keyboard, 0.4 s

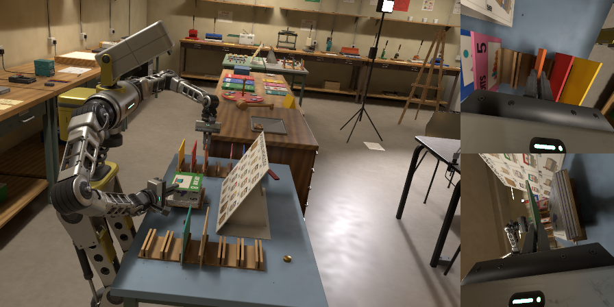R -141 642 1319, 57 3 82, 0 100 -3, 4. L -50 610 1695, -1 98 -18, -100 0 4, 4. Base. Camera 742, 3 35 94, 100 -10 0

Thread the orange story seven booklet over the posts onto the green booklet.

R> f17 w1 k5 x4 L> r80 x4
